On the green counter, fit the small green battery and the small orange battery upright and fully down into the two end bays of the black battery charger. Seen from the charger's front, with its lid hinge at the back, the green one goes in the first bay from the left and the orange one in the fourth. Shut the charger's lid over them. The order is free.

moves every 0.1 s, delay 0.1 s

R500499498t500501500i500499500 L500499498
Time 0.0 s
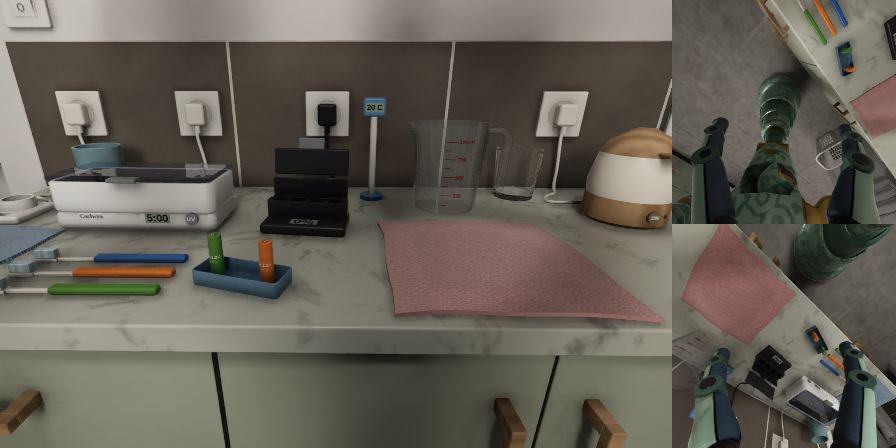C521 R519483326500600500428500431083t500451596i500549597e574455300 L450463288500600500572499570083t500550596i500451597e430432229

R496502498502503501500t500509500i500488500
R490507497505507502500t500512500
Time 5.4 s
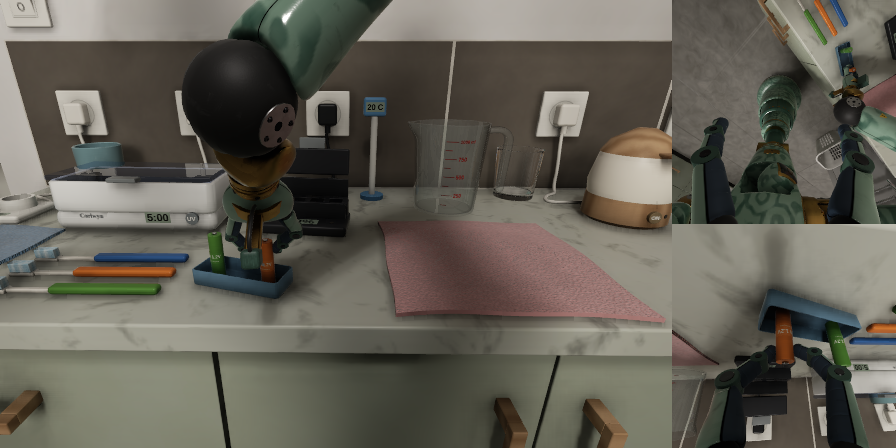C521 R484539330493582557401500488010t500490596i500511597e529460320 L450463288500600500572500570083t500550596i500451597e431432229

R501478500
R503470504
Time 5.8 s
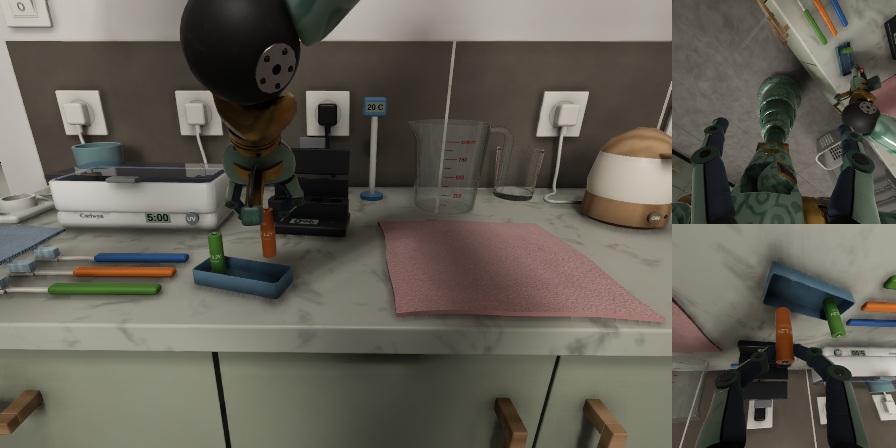C520 R482529336493582557401500487010t500490596i500511597e531452324 L448461293500600500571500570083t500550596i500451597e429430234

R515491538
R518498544
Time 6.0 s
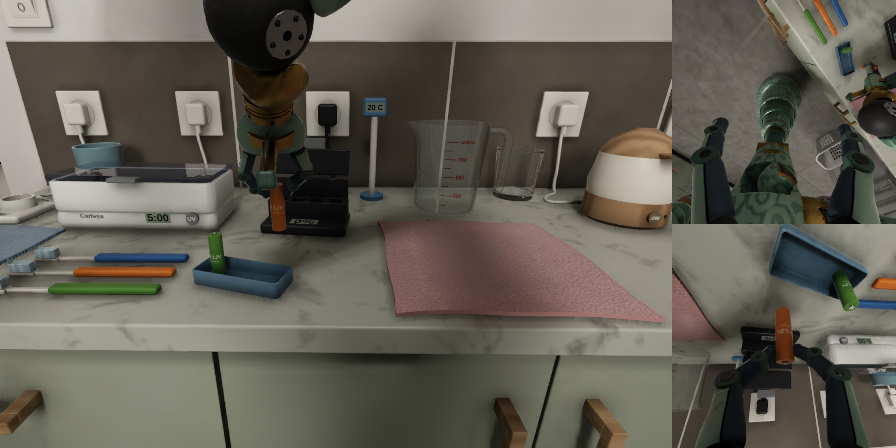C521 R486527336493582557401500488010t500490596i500511597e539452317 L450463288500600500572500570083t500550596i500451597e431432229

R518500545501499500500
R518500545
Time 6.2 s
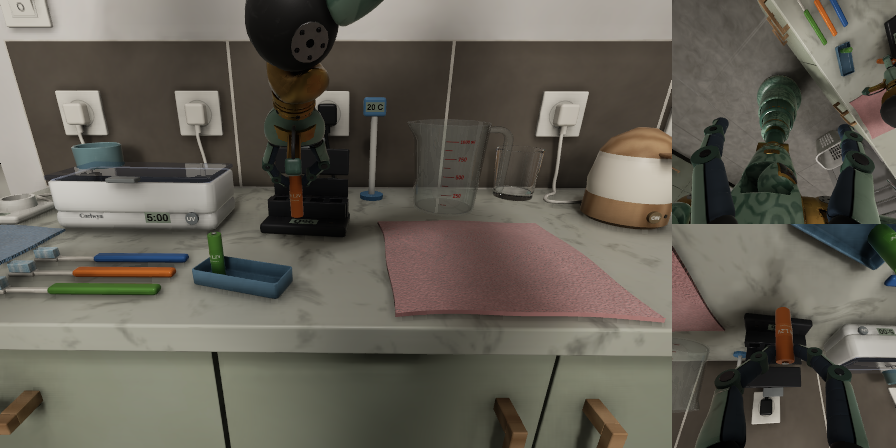C521 R491526349493582557401500488010t500490596i500511597e544454316 L450463288500600500572500570083t500550596i500451597e430432229

R518500544
R517500541500500500500
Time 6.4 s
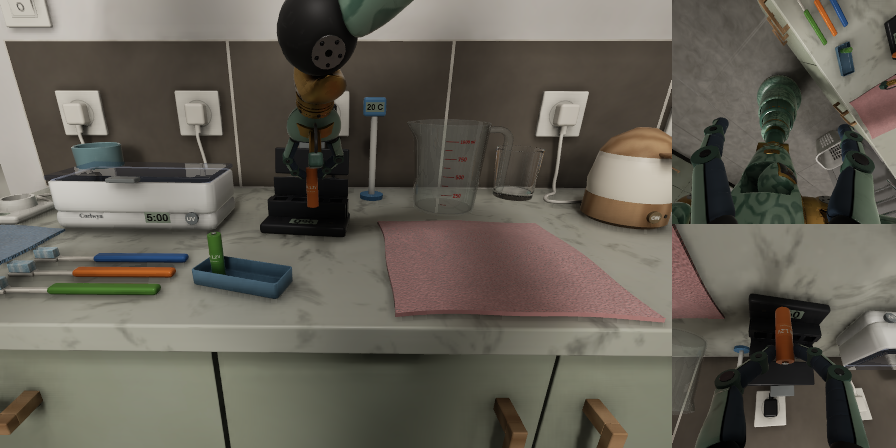C521 R495527359493582557401500487010t500490596i500511597e547455316 L450463288500600500572500570083t500550596i500451597e430432229

R515500537
R511500528
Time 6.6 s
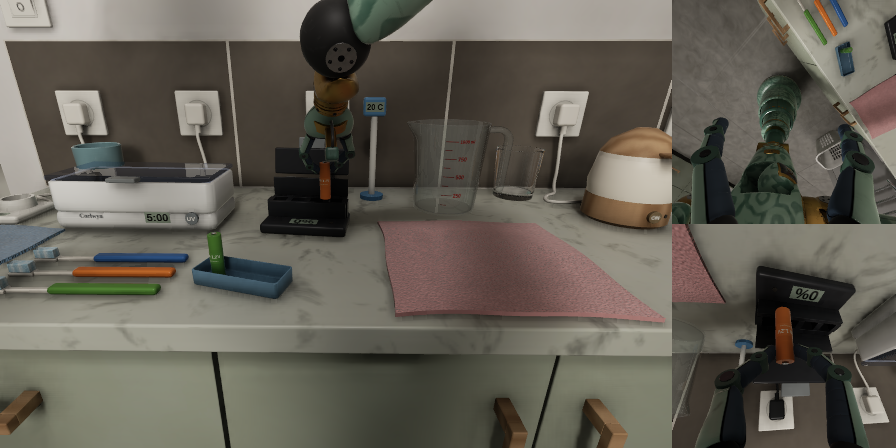C521 R498527366493582557401500487010t500490596i500511597e548456316 L450463288500600500572500570083t500550596i500451597e430432229

R507499518
R504499507
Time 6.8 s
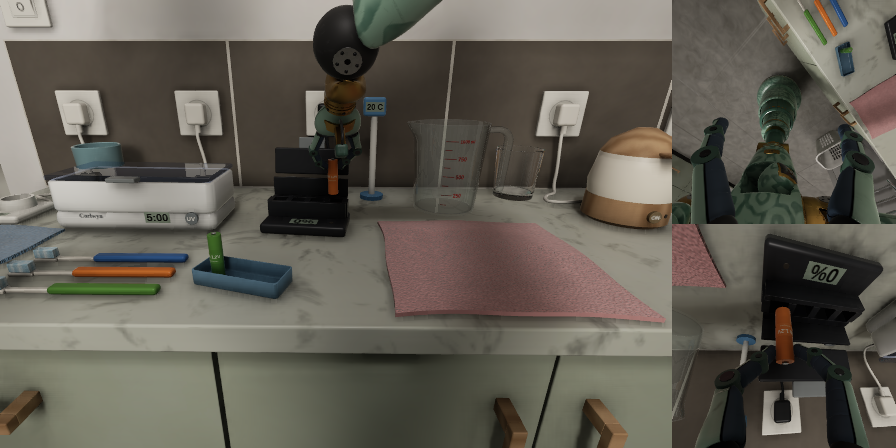C521 R501527374493582557401500487010t500490596i500511597e547457317 L450463288500600500572500570083t500550596i500451597e430432229

hold
R500499498
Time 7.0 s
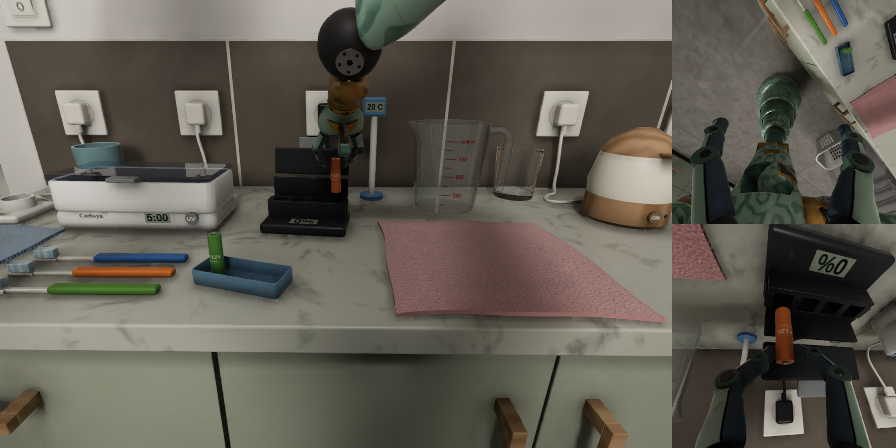C521 R502527375493582557401500487010t500490596i500511597e547458317 L450463288500600500572500570083t500550596i500451597e430432229

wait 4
R500499497
hold
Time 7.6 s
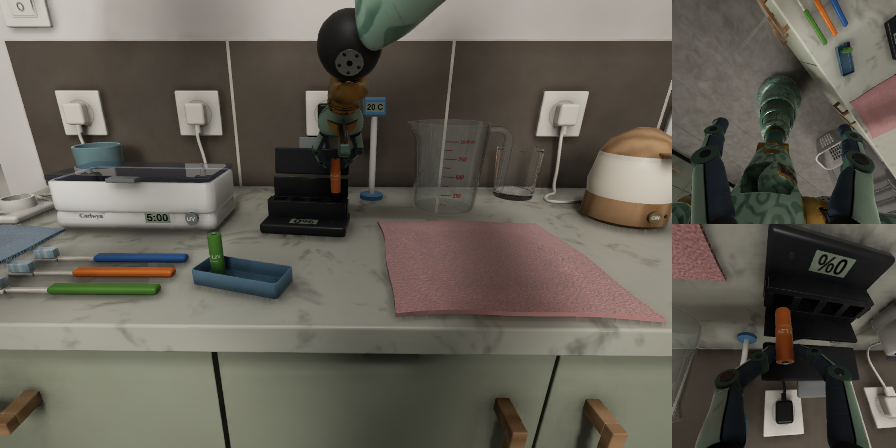C521 R502527375493582557401500487010t500490596i500511597e547458317 L450463288500600500572500570083t500550596i500451597e430432229

hold
hold
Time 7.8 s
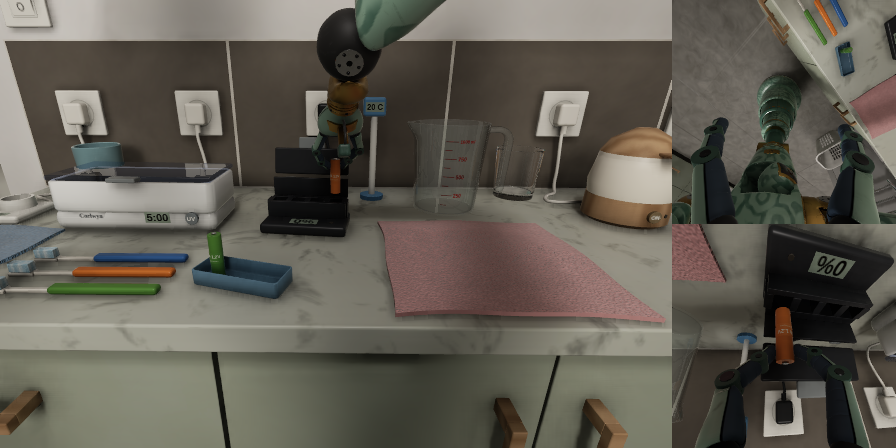C521 R502527375493582557401500487010t500490596i500511597e547458317 L450463288500600500572500570083t500550596i500451597e430432229

R500504498
R501511498
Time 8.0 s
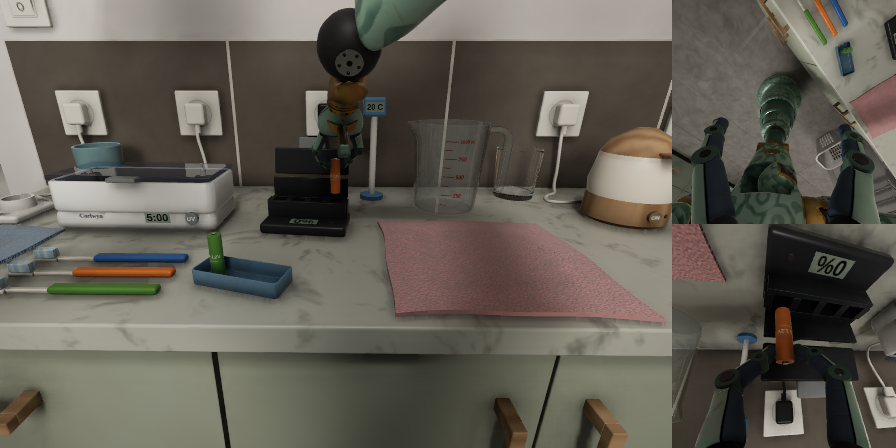C521 R502528375493582557401500487010t500490596i500511597e547458317 L450463288500600500572500570083t500550596i500451597e430432229

R501514499
R500513499
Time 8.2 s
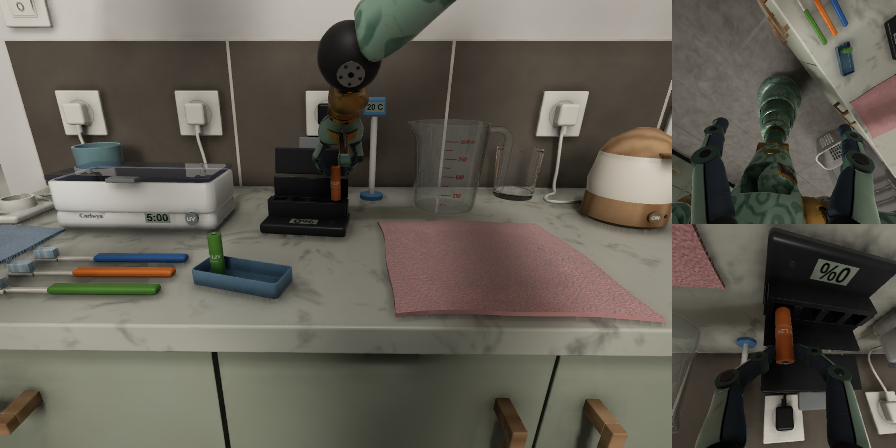C521 R502531375493582557401500487010t500490596i500511597e546459318 L450463288500600500572500570083t500550596i500451597e430432229

R500512498
R500511498
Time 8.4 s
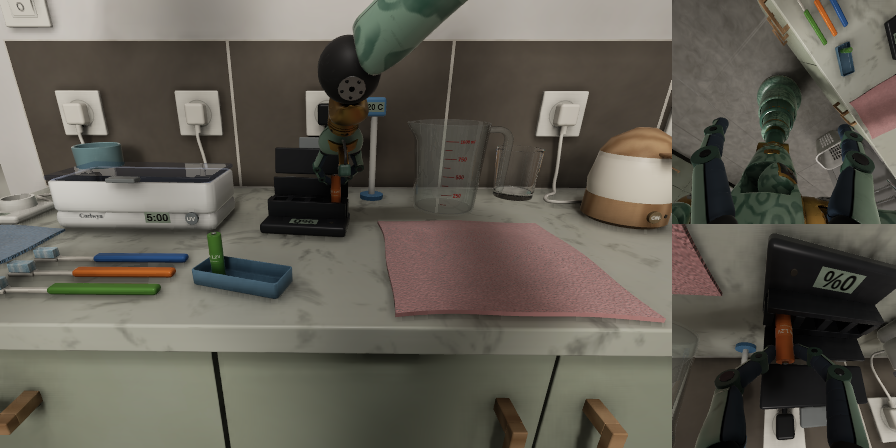C521 R502534375493582557401500487010t500490596i500511597e545460318 L450463288500600500572500570083t500550596i500451597e430432229

R500506498
R500501498
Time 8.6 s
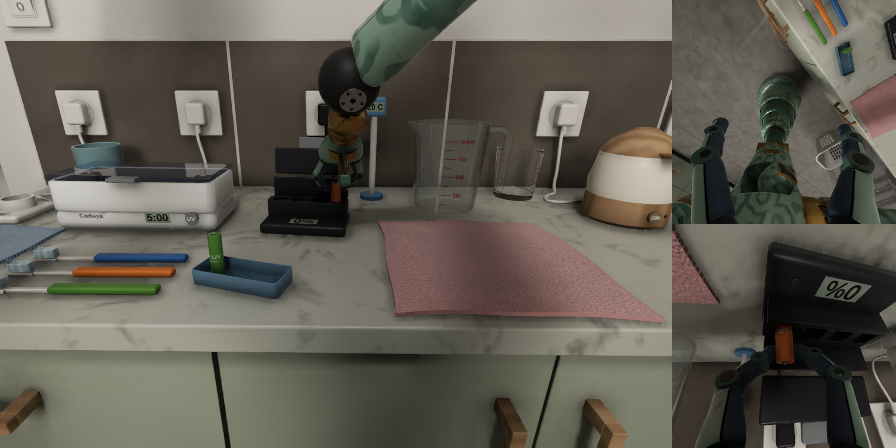C521 R502536375493582557401500487010t500490596i500511597e544462319 L450463288500600500572500570083t500550596i500451597e430432229

hold
hold
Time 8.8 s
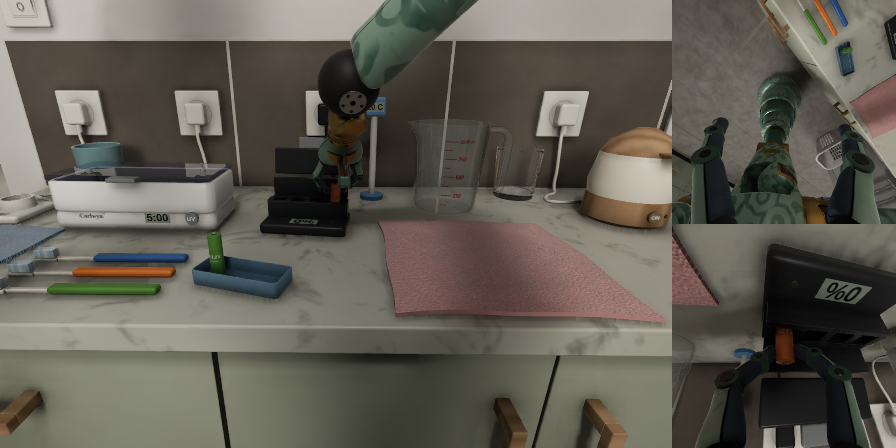C521 R502537375493582557401500487010t500490596i500511597e544462319 L450463288500600500572500570083t500550596i500451597e430432229

Rt500503499i500495498
Rt500499500i500499500
Rt500498500i500502500
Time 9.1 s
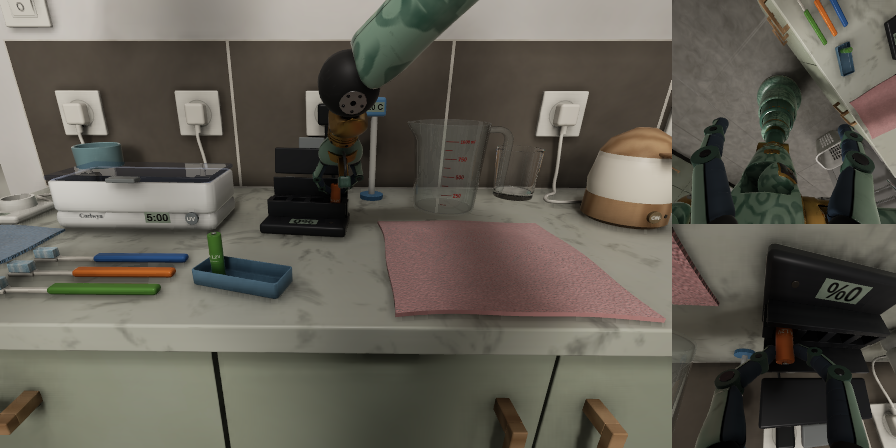C521 R502537375493582557401500487011t500490596i500511597e544462319 L450463288500600500572500570083t500550596i500451597e430432229

Rt500496500i500504500
Rt500494500i500506500
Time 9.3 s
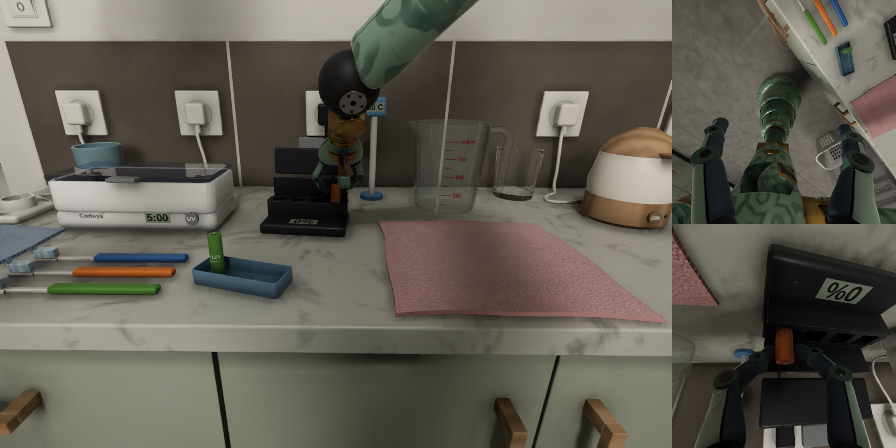C521 R502537375493582557401500487013t500488597i500512597e544462319 L450463288500600500572500570083t500550596i500451597e430432229

hold
Ri500503500
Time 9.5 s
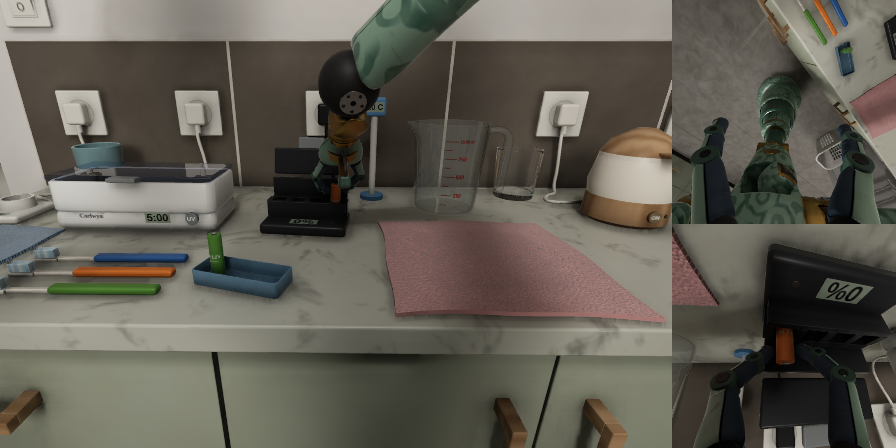C521 R502537375493582557401500487019t500485597i500515597e544462319 L450463288500600500572500570083t500550596i500451597e430432229

hold
R500494496t500494500i500506500
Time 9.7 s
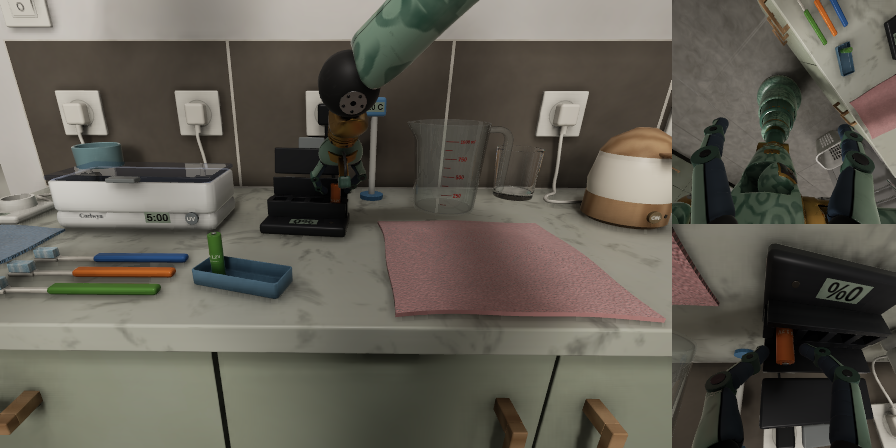C521 R502537375493582557401500487024t500483597i500517597e544462319 L450463288500600500572500570083t500550596i500451597e430432229

R501485491
R499479483e513493495
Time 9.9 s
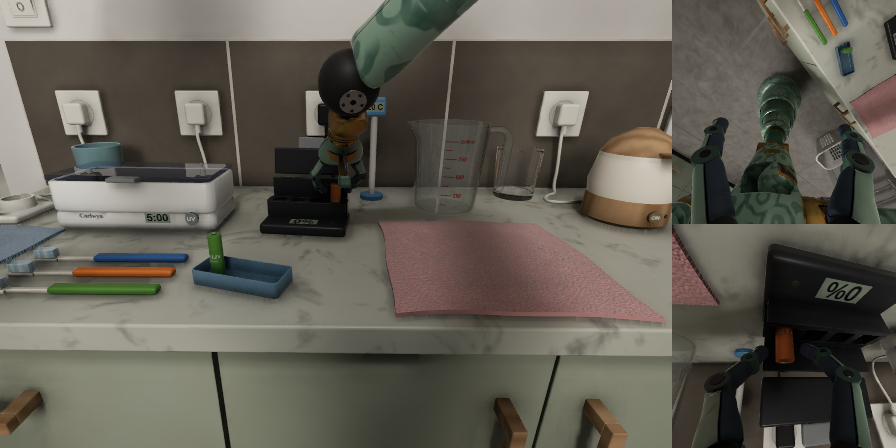C521 R502536375493582557401500487027t500481597i500519597e545462319 L450463288500600500572500570083t500550596i500451597e430432229

R493476473
R485481466
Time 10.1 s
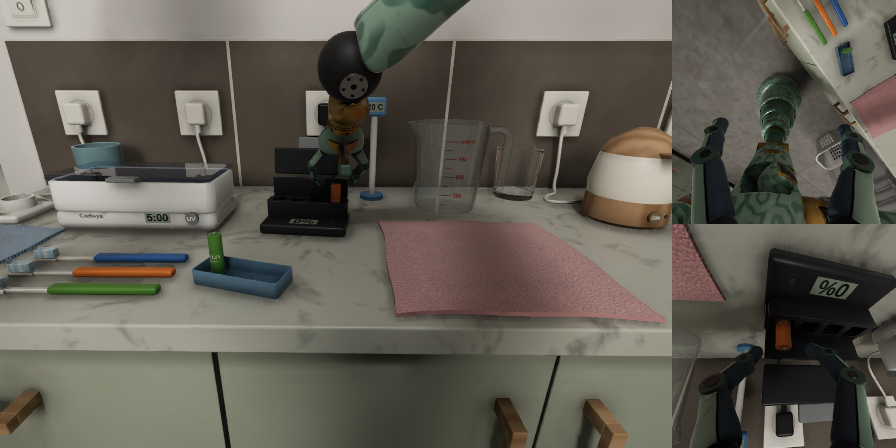C521 R502532372493582557401500487035t500477597i500522597e548460317 L450463288500600500572500570083t500550596i500451597e430432229

R476491461
R470498459
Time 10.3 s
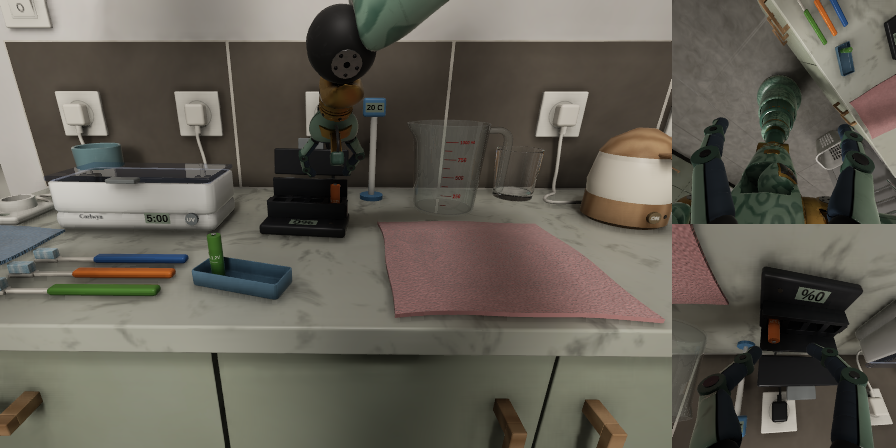C521 R498528365493582557401500487036t500477597i500523597e549458316 L450463288500600500572500570083t500550596i500451597e430432229

R469500458
R470500457
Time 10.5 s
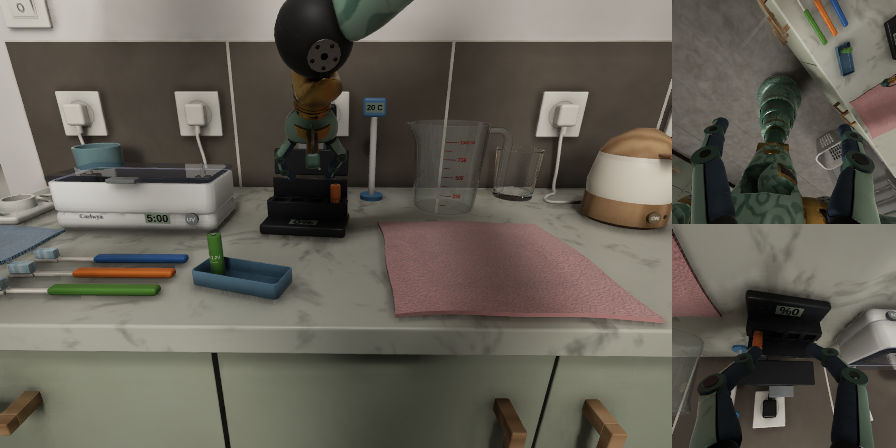C521 R492527356493582557401500487036t500477597i500523597e545456317 L450463288500600500572500570083t500550596i500451597e430432229

R470500457
R470500459
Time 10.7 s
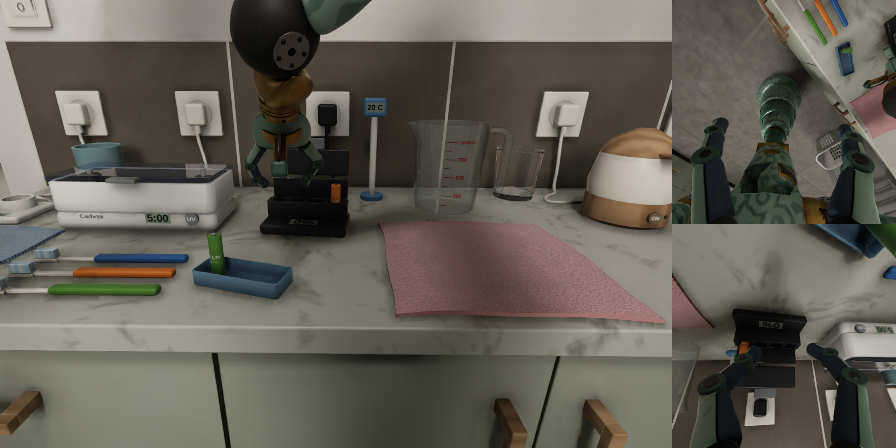C521 R485527347493582557401500487036t500477597i500523597e539454317 L450463288500600500572500570083t500550596i500451597e430432229

R472500461
R477500468e474506501
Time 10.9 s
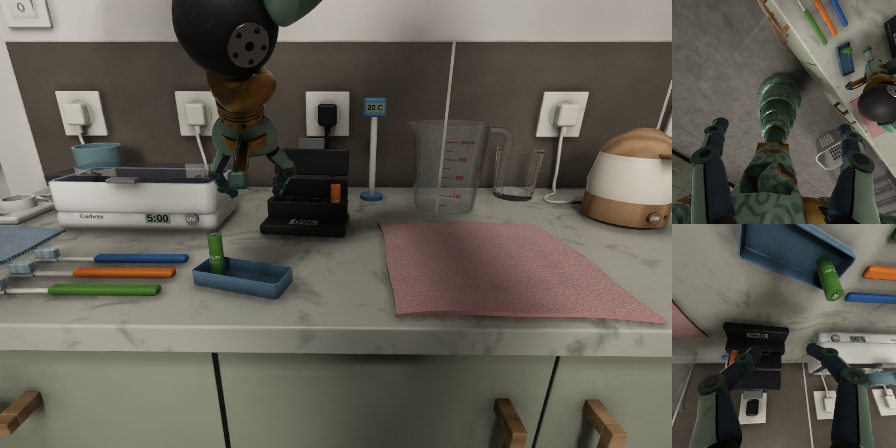C521 R480527340493582557401500487036t500477597i500523597e530452318 L450463288500600500572500570083t500550596i500451597e430432229

R484499477e486510503
R491499487e490505501
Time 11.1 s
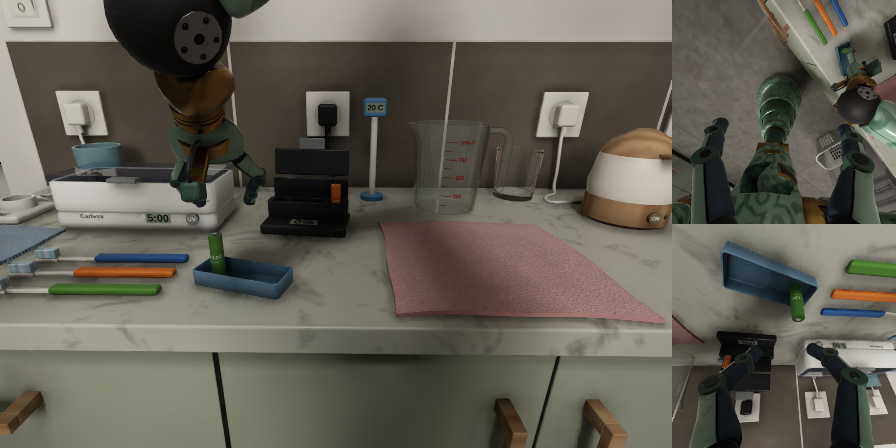C520 R470525336492582557401500486036t500477597i500523597e522451323 L448461293500600500571500570083t500550596i500451597e429430234

R497499494
hold
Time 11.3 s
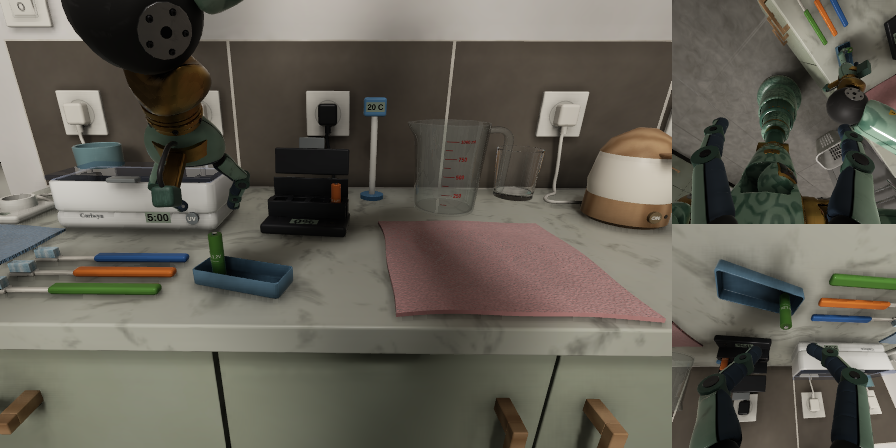C520 R468525333492582557401500486036t500477597i500523597e520452323 L448461293500600500571500570083t500550596i500451597e429430234

hold
hold
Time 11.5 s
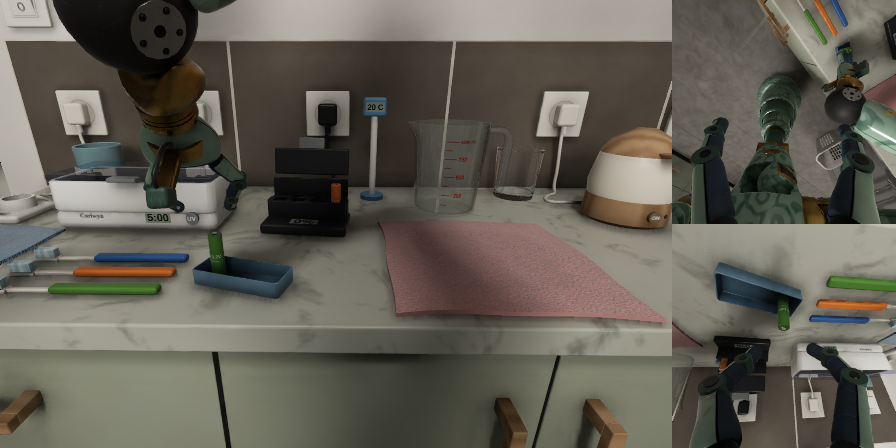C520 R468525333492582557401500486036t500477597i500523597e520452323 L448461293500600500571500570083t500550596i500451597e429430234

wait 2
R500499500
hold
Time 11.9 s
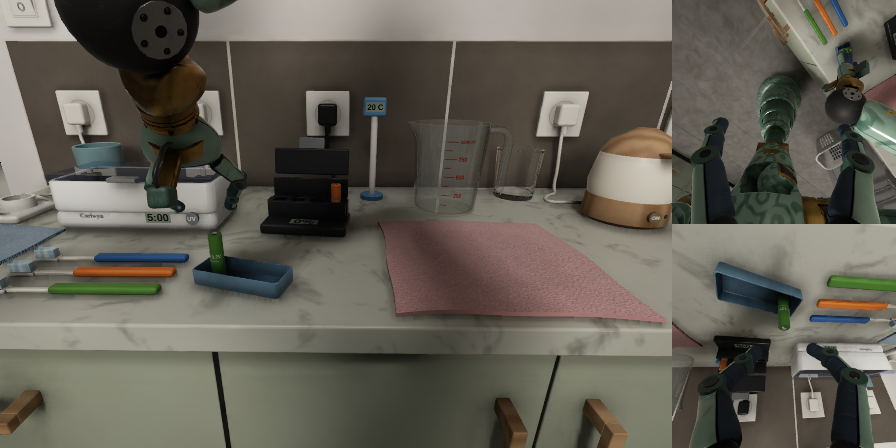C520 R468525333492582557401500486036t500477597i500523597e520452323 L448461293500600500571500570083t500550596i500451597e429430234

hold
hold
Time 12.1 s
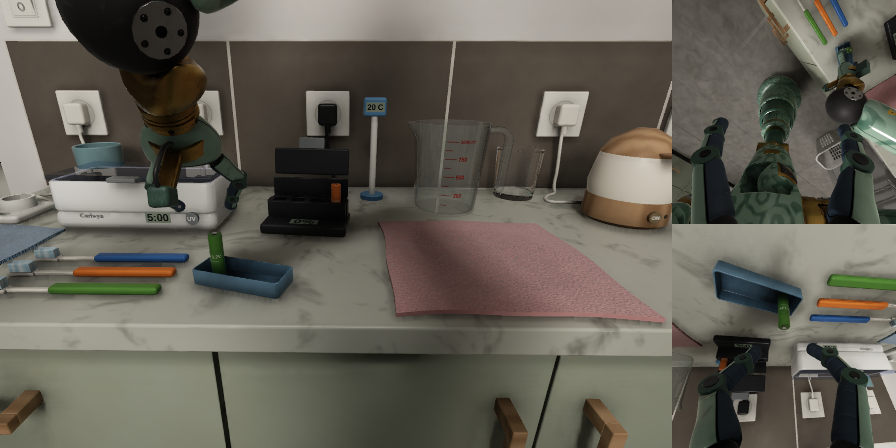C520 R468525333492582557401500486036t500477597i500523597e520452323 L448461293500600500571500570083t500550596i500451597e429430234

R499508503t500503499i500495499
R498517509499500500500t500507499i500490498
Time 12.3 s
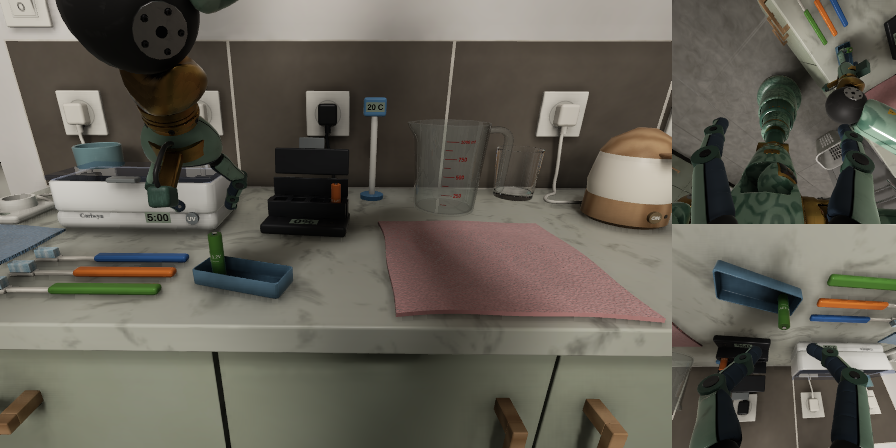C520 R468525334492582557401500486036t500477597i500523597e520452323 L448461293500600500571500570083t500550596i500451597e429430234

R498521511t500503499i500496499
R499520510t500506499i500492498
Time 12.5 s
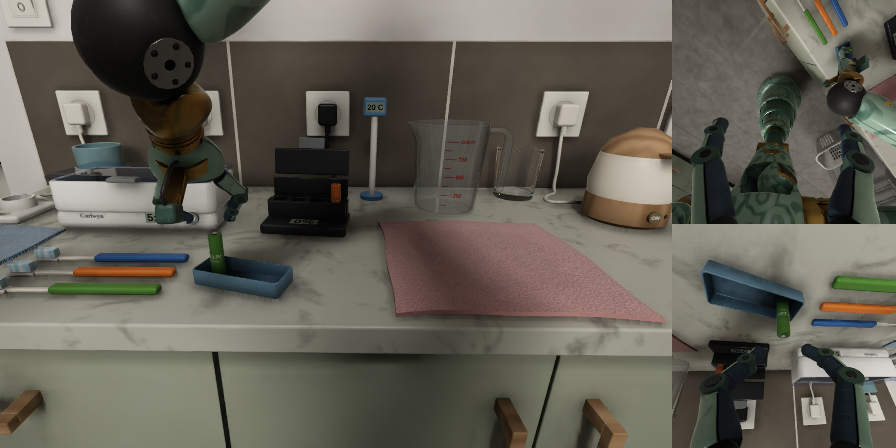C520 R467530336492582556401500486025t500481596i500517596e519454324 L448461293500600500571500570083t500550596i500451597e429430234

R499517507t500499501i500503501
R499513505t500498501
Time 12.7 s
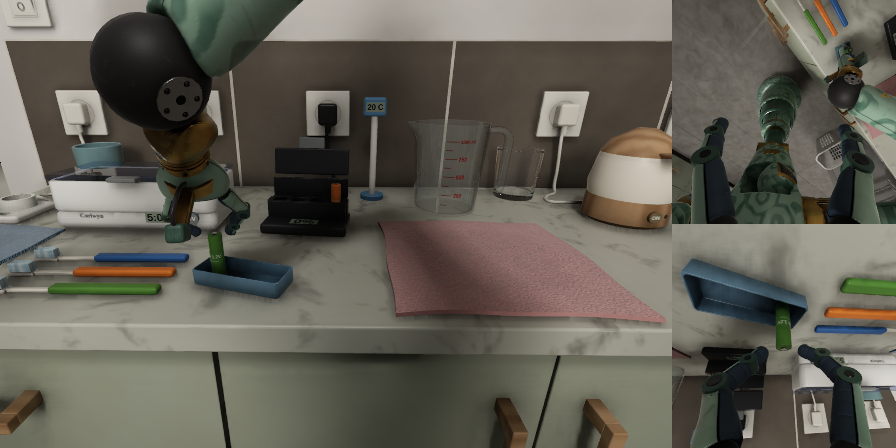C520 R467535338492582556401500486021t500483595i500515595e517457325 L448461293500600500571500570083t500550596i500451597e429430234

R500507502
hold
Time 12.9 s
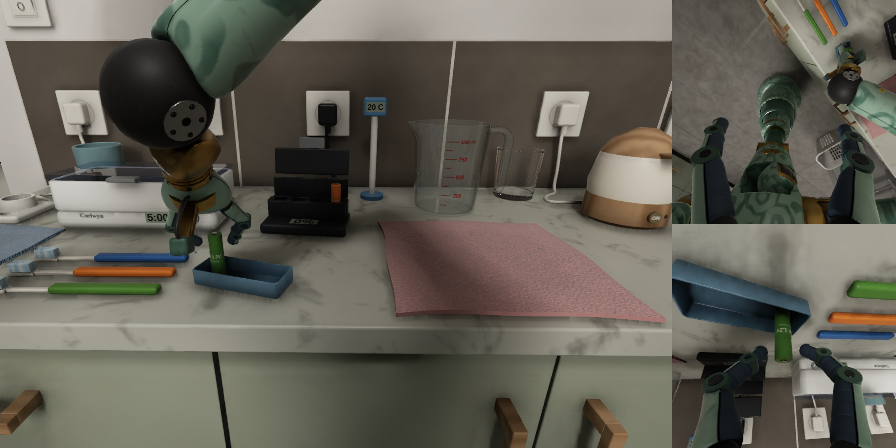C520 R467537340492582556401500486027t500481596i500518597e516459325 L448461293500600500571500570083t500550596i500451597e429430234

hold
Rt500505500i500495500
R500499499
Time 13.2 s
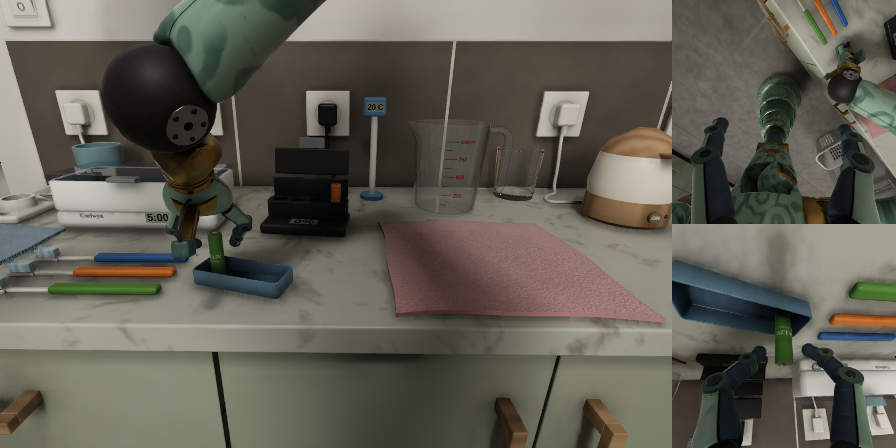C520 R467538340492582556401500486028t500480596i500519597e516459325 L448461293500600500571500570083t500550596i500451597e429430234

Rt500505500i500495500
Rt500505500i500495500
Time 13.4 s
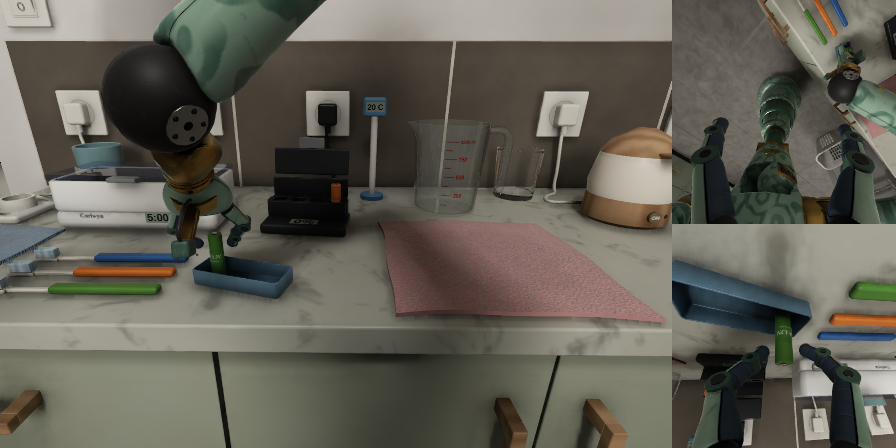C520 R467538340492582556401500486022t500484596i500516597e516459325 L448461293500600500571500570083t500550596i500451597e429430234

Rt500505500i500495500
Rt500505500i500495500
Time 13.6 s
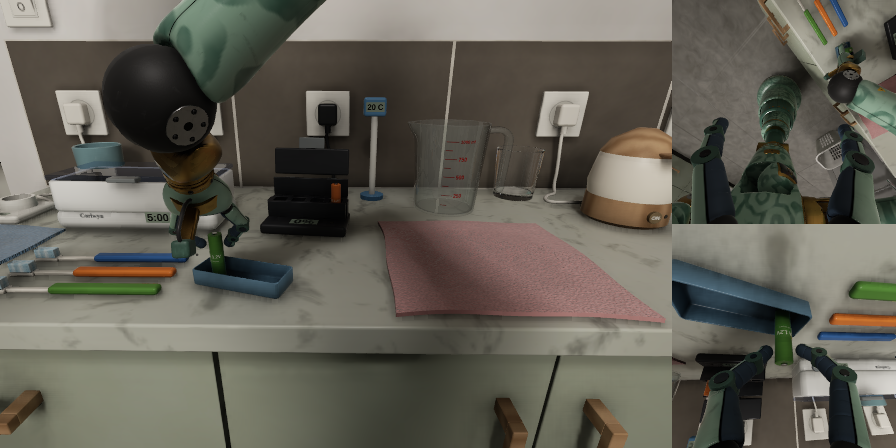C520 R467538340492582556401500486016t500487596i500514597e516459325 L448461293500600500571500570083t500550596i500451597e429430234

Ri500495500
Rt500504498i500494497
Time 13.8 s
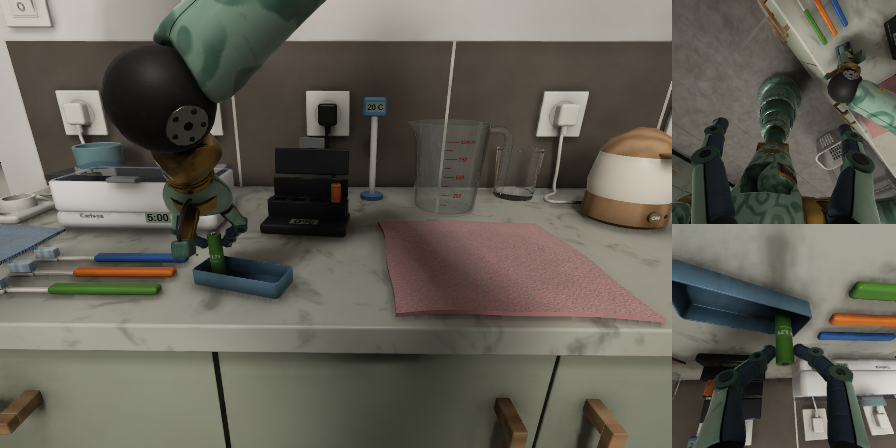C520 R467538340492582556401500486012t500489597i500512597e516459325 L448461293500600500571500570083t500550596i500451597e429430234

Rt500506497i500491496
hold
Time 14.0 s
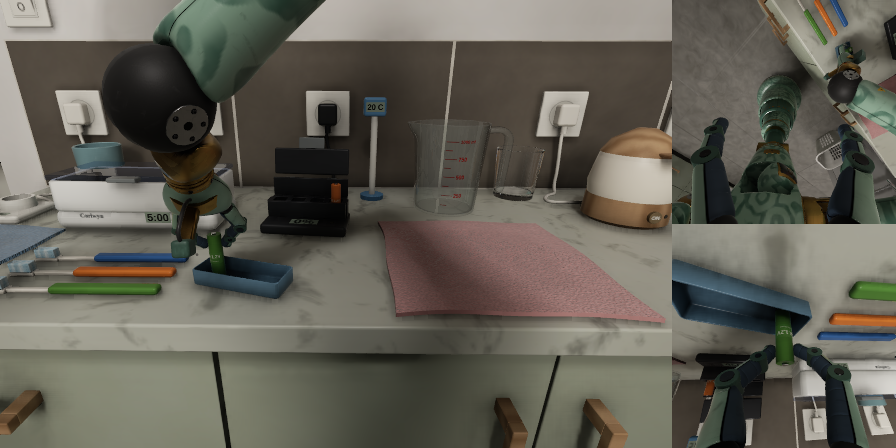C520 R467538340492582556401500486011t500489597i500511597e516459325 L448461293500600500571500570083t500550596i500451597e429430234

Rt500507498i500490497
hold
hold
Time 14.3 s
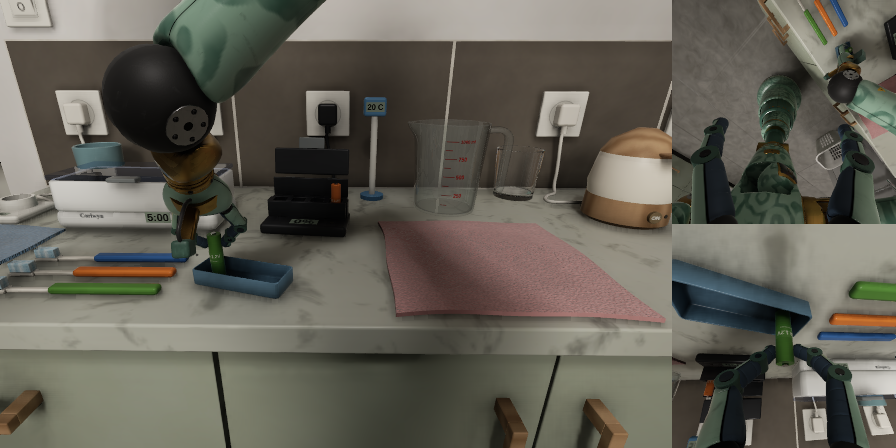C520 R467538340492582556401500486011t500490597i500511597e516459325 L448461293500600500571500570083t500550596i500451597e429430234

R500490499
R500479499
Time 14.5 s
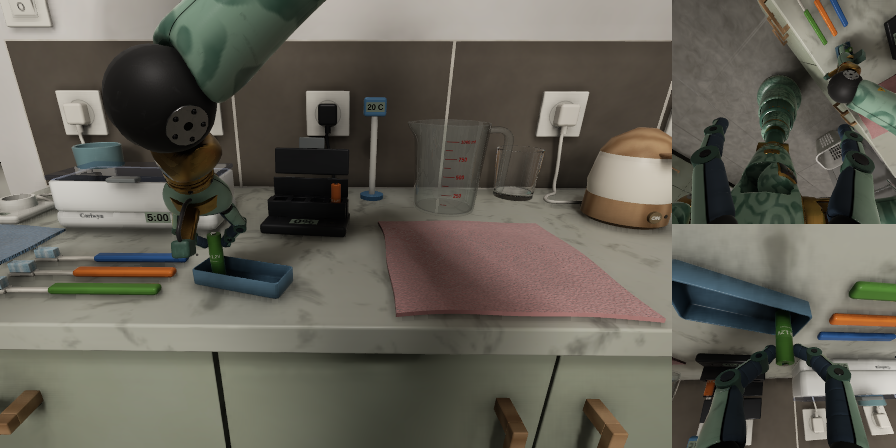C520 R467537340492582556401500486010t500490597i500511597e516459325 L448461293500600500571500570083t500550596i500451597e429430234

R501471503
R503468509
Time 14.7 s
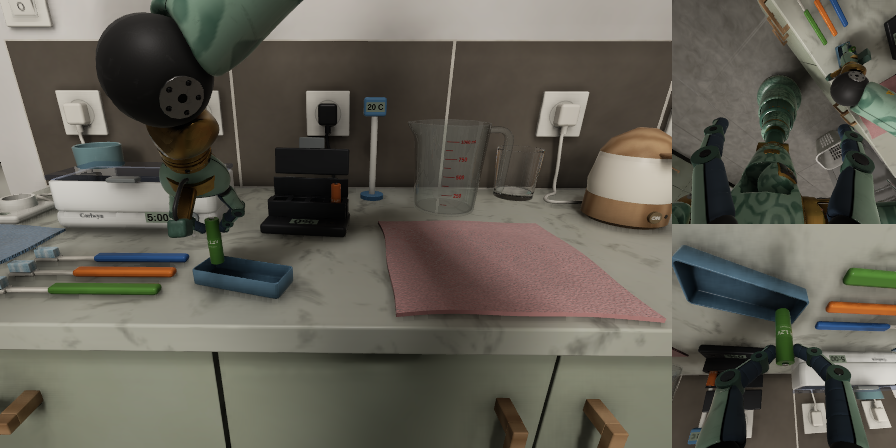C520 R467532340492582556401500486010t500490597i500511597e518457325 L448461293500600500571500570083t500550596i500451597e429430234

R507477523
R510489536
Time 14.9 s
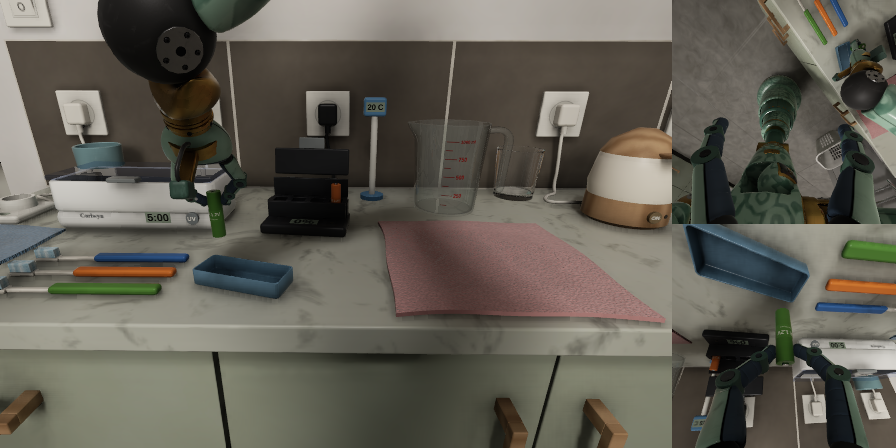C520 R468525343492582556401500486010t500490597i500511597e521453324 L448461293500600500571500570083t500550596i500451597e429430234

R511497543
R512500544501500501500
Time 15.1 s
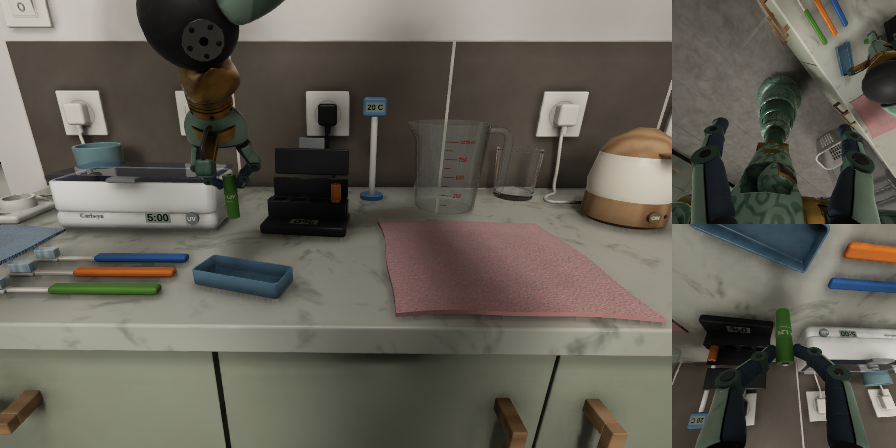C521 R472526345493582556401500487010t500490597i500511597e527455319 L450463288500600500572500570083t500550596i500451597e431432229

R512501544
R512501543
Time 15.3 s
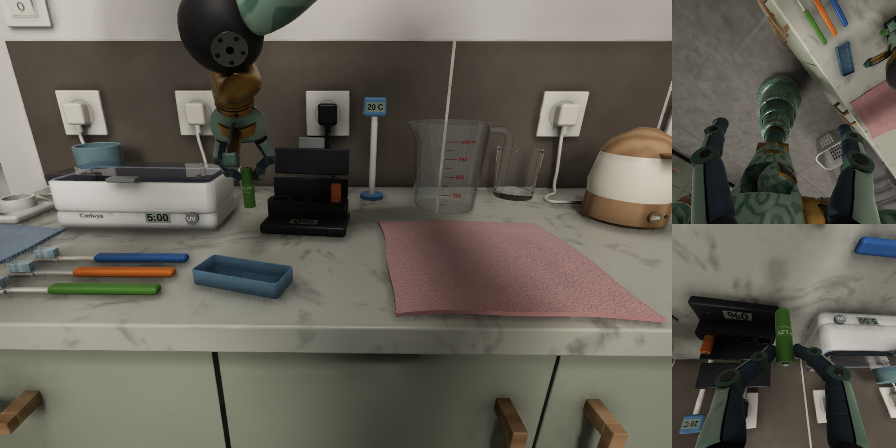C521 R476527357492582557401499487010t500490597i500511597e530456319 L450463288500600500572500570083t500550596i500451597e431432229

R511500541
R509500536
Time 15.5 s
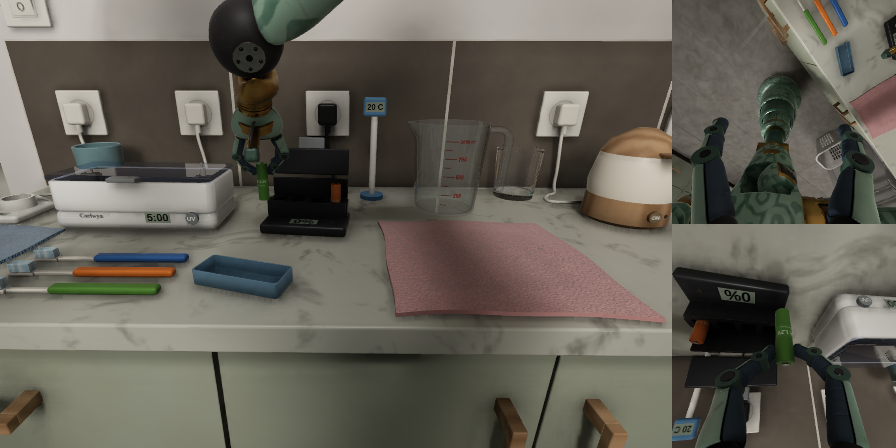C521 R478527367492582557401499487010t500490597i500511597e531458320 L450463288500600500572500570083t500550596i500451597e431432229

R507500526
R504499516
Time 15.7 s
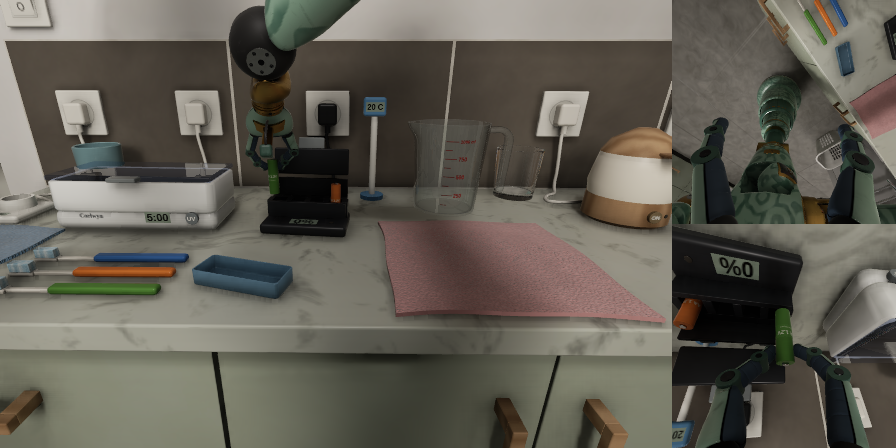C521 R480528375492582557401499487010t500490597i500511597e530460320 L450463288500600500572500570083t500550596i500451597e431432229

R502499507
hold
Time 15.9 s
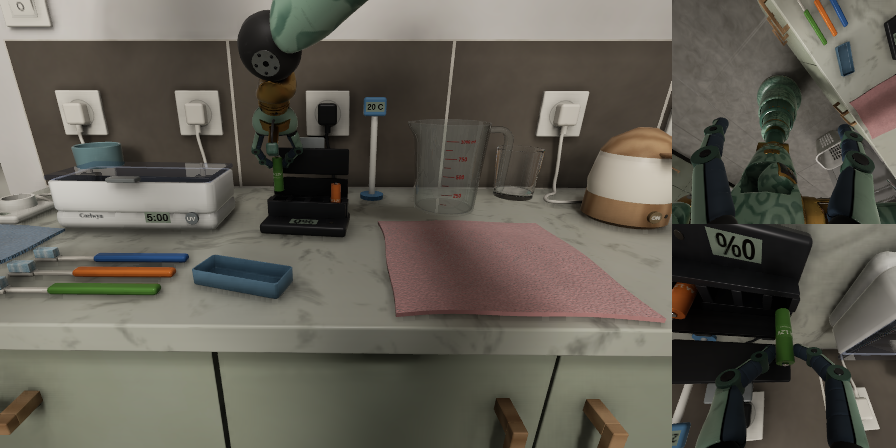C521 R481528378492582557401499487010t500490597i500511597e530461320 L450463288500600500572500570083t500550596i500451597e431432229

hold
hold
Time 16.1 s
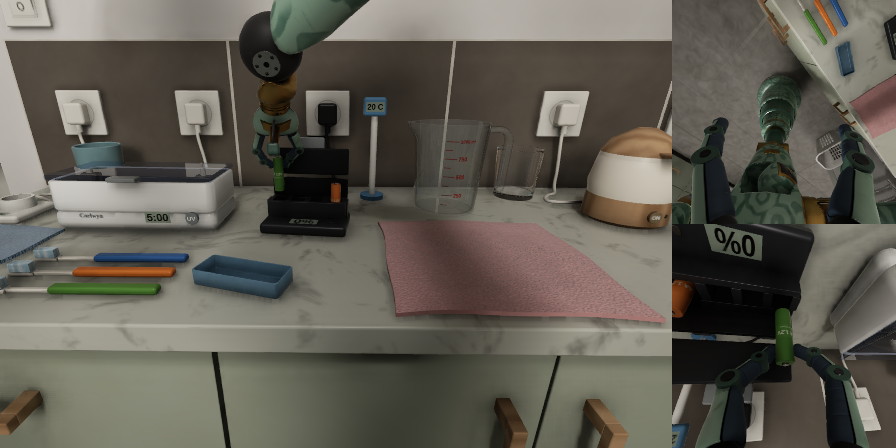C521 R481528378492582557401499487010t500490597i500511597e529462321 L450463288500600500572500570083t500550596i500451597e431432229

hold
R500498497
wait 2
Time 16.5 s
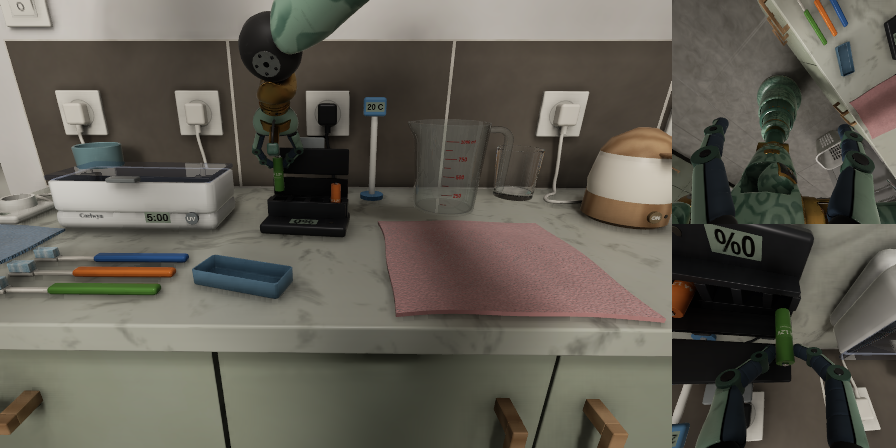C521 R481528378492582557401499487010t500490597i500511597e530462321 L450463288500600500572500570083t500550596i500451597e431432229

hold
R501505498
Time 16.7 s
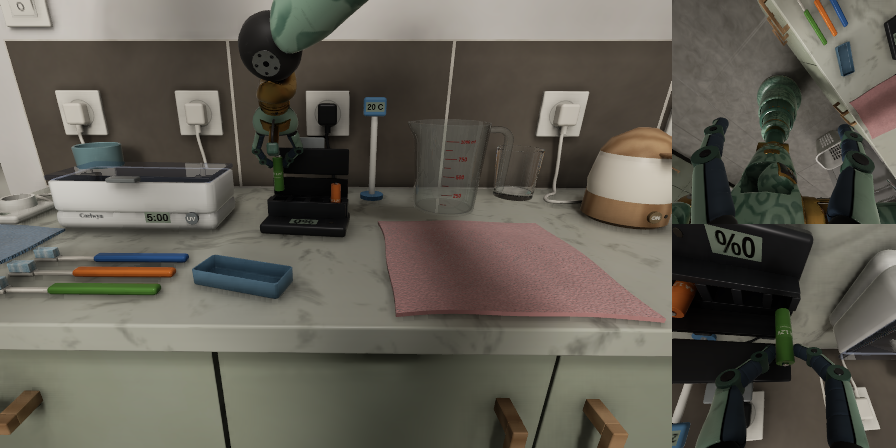C521 R481528378492582557401499487010t500490597i500511597e530462321 L450463288500600500572500570083t500550596i500451597e431432229

R501511498
R501514498
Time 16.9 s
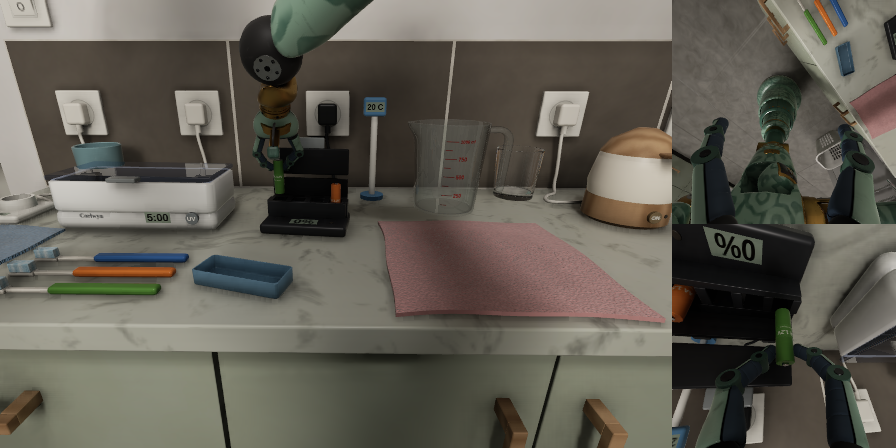C521 R481529378492582557401499487010t500490597i500511597e529462321 L450463288500600500572500570083t500550596i500451597e431432229

R501514498
R500513498
